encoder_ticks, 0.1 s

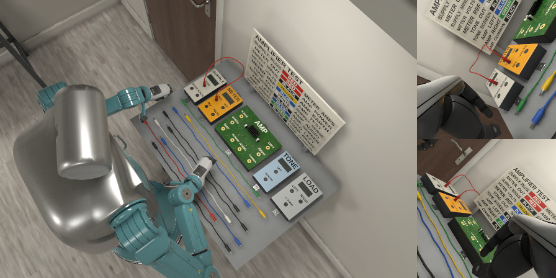R joints 17 49 -60 141 -18 -66 57, 371 -129 113, 40 6 -92, 85 35 39, 6, tips 15 32 124, 16 62 126, 6 43 74. L joints -4 19 -17 139 -13 -79 13, 401 235 112, 24 25 -94, -97 12 -22, 6, tips 15 -32 124, 16 -62 125, 7 -43 74. Torso joints 341. Base. Camera 156 -425 1348, 21 30 -93, 81 -58 0
2245,2608,1367,3656,1842,1294,2696,6,15,32,124,16,62,126,6,43,74,2000,2262,1860,3629,1904,1145,2195,6,15,-32,124,16,-62,125,7,-43,74,341,0,0,2048

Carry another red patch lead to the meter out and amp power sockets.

2235,2571,1330,3673,1774,1138,2659,6,15,32,125,15,62,126,6,43,74,1988,2238,1802,3626,1784,1110,2192,6,15,-32,124,15,-62,125,7,-43,74,341,0,0,2048
